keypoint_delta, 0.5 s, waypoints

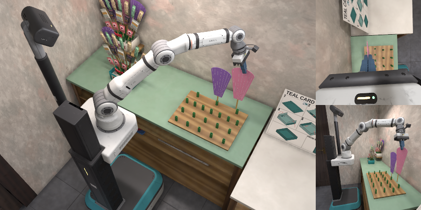R 396 1162 1146, 31 93 -20, -51 -2 -86, 0. Base. Camera 1566, -4 78 63, 100 5 0

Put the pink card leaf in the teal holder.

R330485587499499498498499499 B500500500
